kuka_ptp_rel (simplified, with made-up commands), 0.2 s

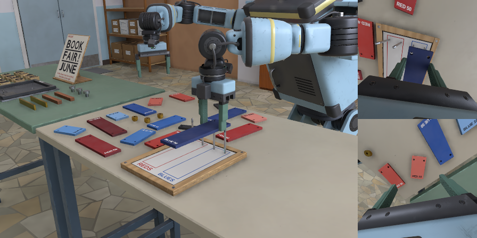R joints 130 49 -104 92 -81 88 -39, 539 -302 129, -1 -1 -100, 99 -16 -1, 110. L joints 120 37 -96 69 95 -88 48, 620 291 105, 1 -1 -100, -28 96 -1, 55. Torso joints 422. Base. Camera 1081 1047 434, -41 -85 -33, -89 45 -5

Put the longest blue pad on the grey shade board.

L: PTP_REL {A1 -0.23, A2 0.07, A3 -0.02, A4 0.23, A5 -0.13, A6 0.23, A7 0.41}
L: GRIP(40.1)
